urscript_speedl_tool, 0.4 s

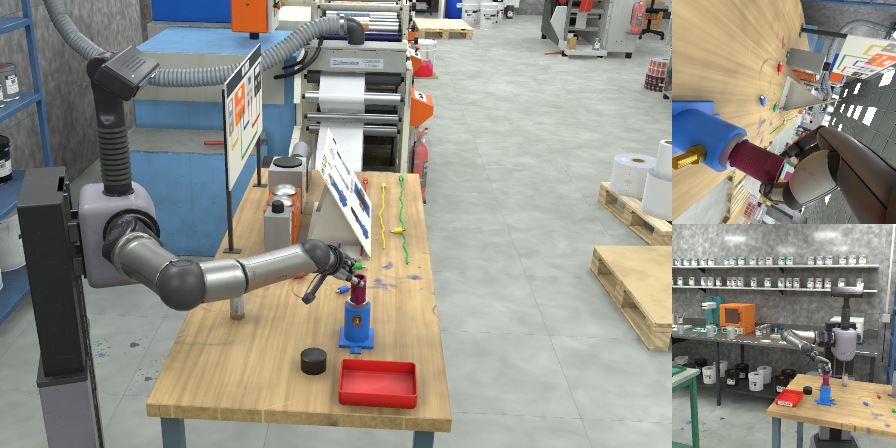R 63 783 1482, 75 62 23, -29 0 96, 18, tips 13 17 104, 12 59 105, 5 38 53, -9 35 47. Base. Camera 945, 1 40 92, 100 -2 0

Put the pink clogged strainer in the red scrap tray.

speedl(in_tool([-0.032, -0.136, -0.043, 0.26, 0.00, 0.21]), a=5)
rq_move(247)
set_thumb([0.000, 0.000, 0.000])
set_index([0.000, 0.000, 0.000])
set_middle([0.000, 0.000, 0.000])
set_ring([0.000, 0.000, 0.000])
set_base([0.000, 0.000, 0.000])
